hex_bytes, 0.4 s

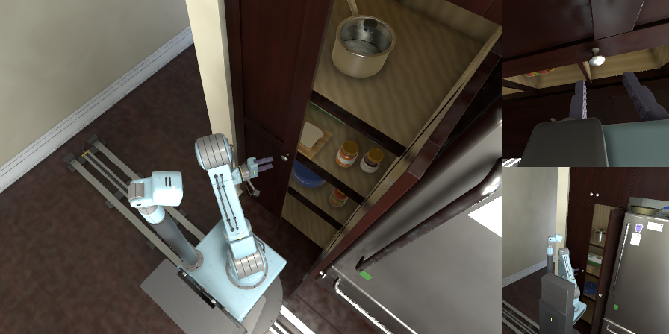R 67 1191 611, 95 0 30, 0 -100 0, 50. Base. Camera 2069, -1 89 45, 100 1 0

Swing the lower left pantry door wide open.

80A8018B08008008004D9800800800
